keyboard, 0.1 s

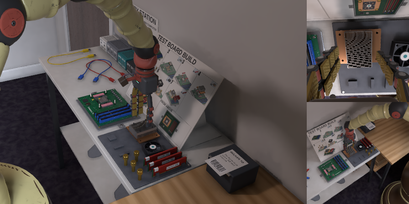R -3 754 1046, -1 100 1, 51 1 -86, 72. Camera 830, 2 55 83, 100 -4 0

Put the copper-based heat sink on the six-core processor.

> f3 s1
